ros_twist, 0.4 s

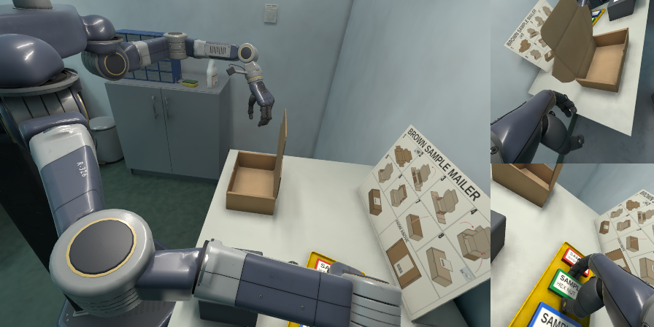R 566 -459 820, 0 0 -100, 64 77 0, 40, tips 15 19 124, 24 74 125, 7 74 125, -9 40 59, -21 39 53. L 575 178 937, -7 11 -99, -49 86 14, 42, tips 15 -18 124, 24 -75 125, 6 -75 125, -10 -40 67, -22 -39 59. Base. Camera 316 -654 1319, 22 80 -56, 97 -22 6

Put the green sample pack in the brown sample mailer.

right_twist: {linear: {x: -0.030, y: 0.031, z: 0.131}, angular: {x: 0.00, y: 0.00, z: 0.09}}
right_gripper: {position: 0.025}
right_thumb: {thumb_x: 0.000, thumb_y: 0.000, thumb_z: 0.000}
right_index: {index_x: 0.000, index_y: 0.000, index_z: 0.000}
right_middle: {middle_x: 0.000, middle_y: 0.000, middle_z: 0.000}
right_ring: {ring_x: -0.001, ring_y: 0.002, ring_z: -0.003}
right_little: {little_x: 0.000, little_y: 0.002, little_z: -0.003}
left_twist: {linear: {x: 0.000, y: 0.000, z: 0.000}, angular: {x: 0.00, y: 0.00, z: 0.00}}
left_gripper: {position: 0.042}
left_thumb: {thumb_x: 0.000, thumb_y: 0.000, thumb_z: 0.000}
left_index: {index_x: 0.000, index_y: 0.000, index_z: 0.000}
left_middle: {middle_x: 0.000, middle_y: 0.000, middle_z: 0.000}
left_ring: {ring_x: 0.000, ring_y: 0.000, ring_z: 0.000}
left_little: {little_x: 0.000, little_y: 0.000, little_z: 0.000}
cmd_vel: {linear: {x: 0.000, y: 0.000}, angular: {z: 0.000}}
